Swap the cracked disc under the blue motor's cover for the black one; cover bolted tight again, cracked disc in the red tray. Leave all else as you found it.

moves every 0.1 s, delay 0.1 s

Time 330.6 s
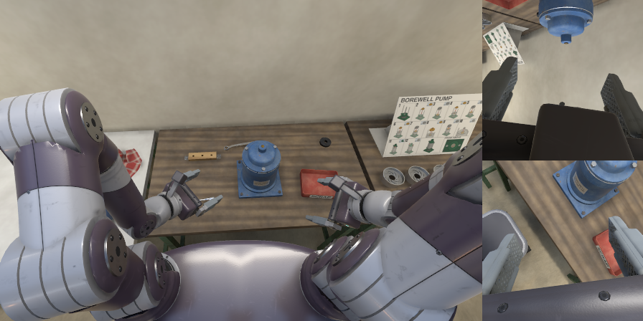C557 R550651313459580544538471588094e555541270 L477660328555554563433484573094e442560297

hold
R500497500 L500497500
R500491500e500491500 L500491500e500491500
R500483499e500483500 L500483499e500483500
R500476499e498477498 L500476499e500476498
R500473499e496476496 L500473499e501473496
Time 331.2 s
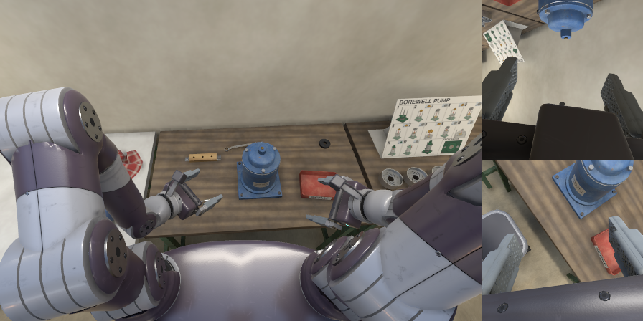C557 R550650313459580544538471588094e555542269 L477659328555555563433484573094e443560296

R500474500e498476499 L500474500e500475498
R500475500e500476500 L500475500e500476500
R500477500e501477501 L500477500e500477501
R500479500e502478502 L500479500e499480502
R500485500e506482505 L500485500e498486506
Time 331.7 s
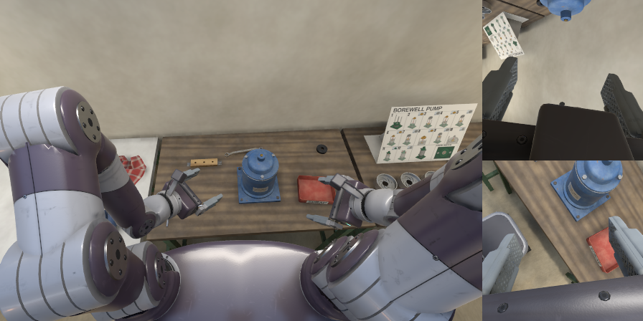C557 R550650313459580544538471588094e554540269 L477658328555555563433484573094e443558296

Re506489504
R499498500
hold
hold
R500499499
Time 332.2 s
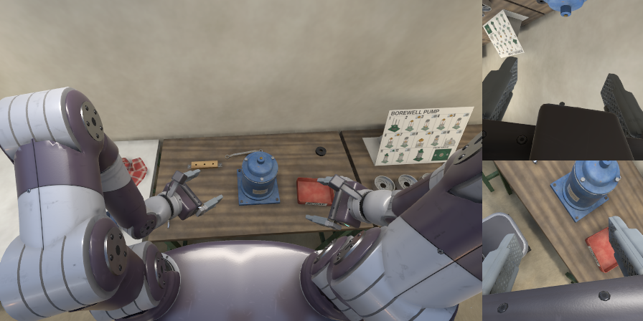C557 R550651313459580544538471588094e555541270 L477660328555555563433484573094e442559297

B501500500
B508497501
B521492504
B535486507
B546482508
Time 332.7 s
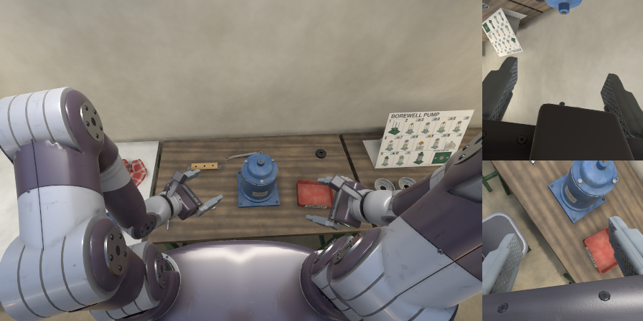C556 R551650314459580545538470588094e557541274 L477659330555554564433484572094e444560301

B553479509
B555479509
B551481509
B543484508
B531488506
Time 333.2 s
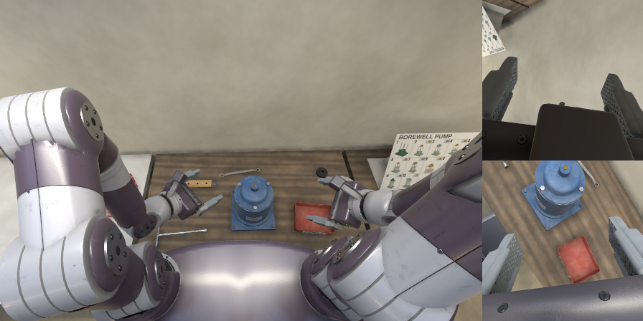C557 R550651312459580544538471588094e554541267 L476660327555555563433484573094e441559294

B515494503
hold
hold
hold
hold
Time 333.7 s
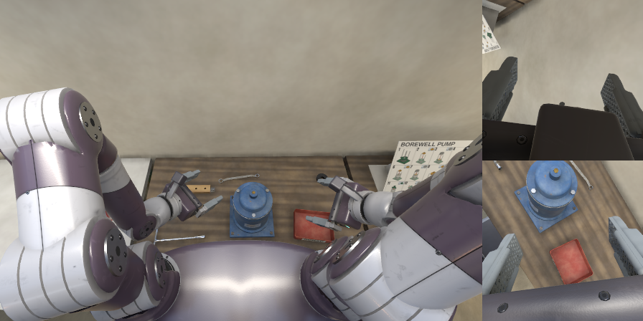C557 R550651312459580544538470588094e555540270 L477659328555554563433484572094e442559297

hold
L501500504
hold
hold
hold
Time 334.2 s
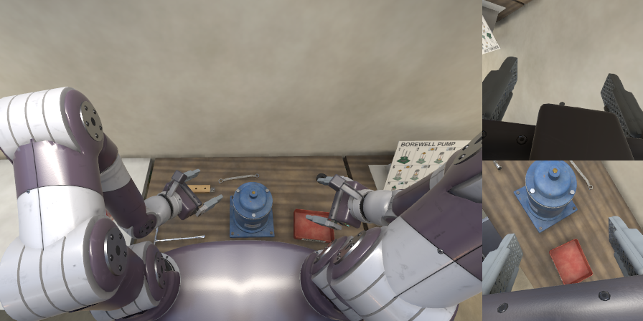C557 R550651313459580544538471588094e555541269 L477660328555555563433484573094e442559296

R497499499500496499460 L497505500499501501500
R495500502501491498460 L495510502498502503500
R493500505501486497461 L494513504497503503500
R492500506501483497500 L493514505497503503500
R491500505501481496500 L491516505497503504500
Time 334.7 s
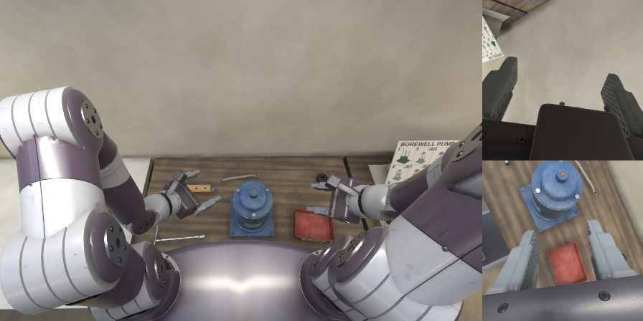C557 R548651314455581538523469592044e556541271 L475664329555558560436484575094e441561299

R490500504502481496500 L490518503496504505500
R490500503502481496500 L489520502496504506500
R490500503502481496500 L487522502496504506500
R491500504502481496500 L487522502496504506500
R490500504502481497500 L486522502496505506500
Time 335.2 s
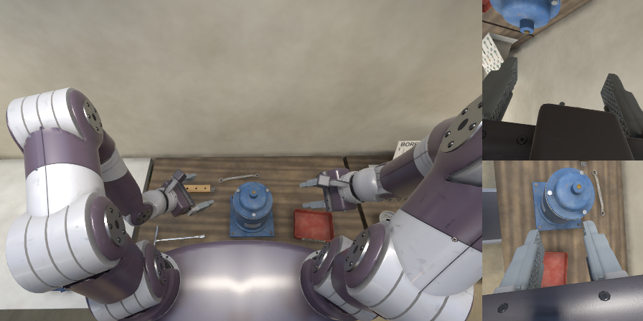C557 R543651317450584522484466593044e556541277 L469676331554568551444483581094e435568306

R490500504502481497500 L486522501496505506500
R490501504502481496500 L486521500496504506500
R490501504502481496500 L486521500496504506500
R491500503502481496500 L485521499496504506500
R490500503503481496500 L485521499496504506500
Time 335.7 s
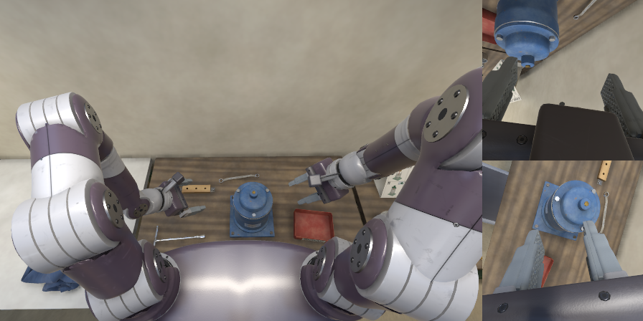C557 R538652319451587509454465582044e555542281 L462686332551575542452484586094e431573310

R490500504503481496500 L485520498496504505500
R490501504502481496500 L484520498496504505500
R490501504502482496500 L484521497496504506500
R489500504503482496500 L485521496497504506500
R489500504503481496500 L484520496497504506500
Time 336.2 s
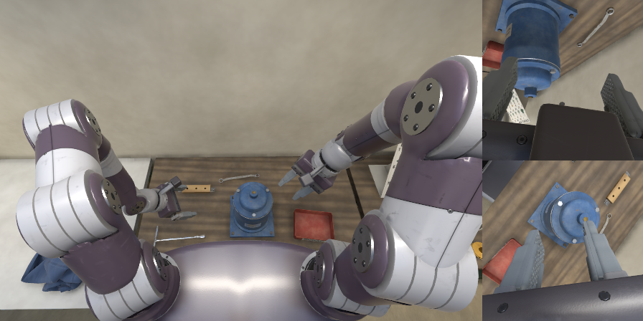C557 R532653322458590496424467557044e551542286 L454699331546583532462486591094e425582314

R489500504503481496500 L484519496496504506500
R489500504504482496500 L484519496496504506500
R488500505504482496500 L484519495497504505500
R487500504503481496500 L483519494497504505500
R487500505504481496500 L483519494497504506500
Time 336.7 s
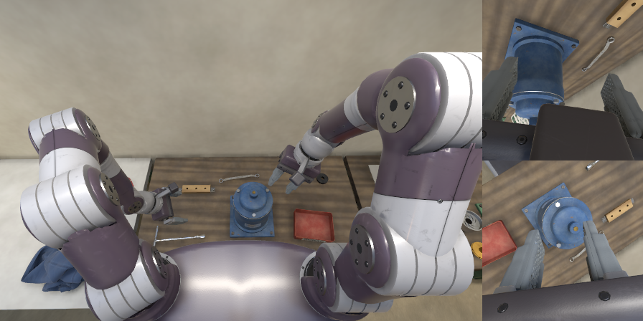C557 R526653325468594488408472525044e546543290 L445710329540589523470489595094e420589316

R487500505504482496500e494501504 L483519493497504506500e495513499
R486499505504482496500e489502505 L484518493497504506500
R485499505504481496500 L483518493497504506500
R484499505504481496500 L484518492496504505500
R483499505505482496500 L483518492496504505500
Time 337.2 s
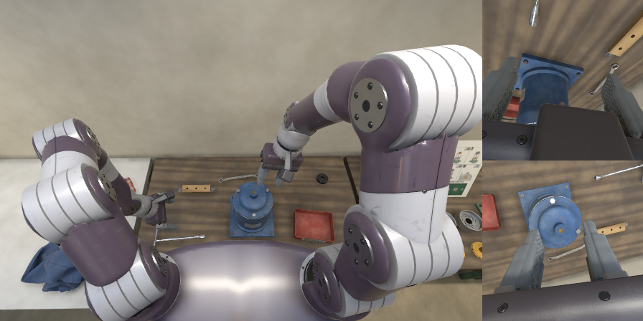C557 R518653328480597486403479490044e540544293 L436720326533593515478492597094e416597317

R483498505505482496500 L483517493497504506500
R482498505505482497500 L483517492497504506500
R481498504505482497500 L484517492497503506500
R481498504505482496500 L484516492497503505500
R480497504506482496500 L485515492497504505500
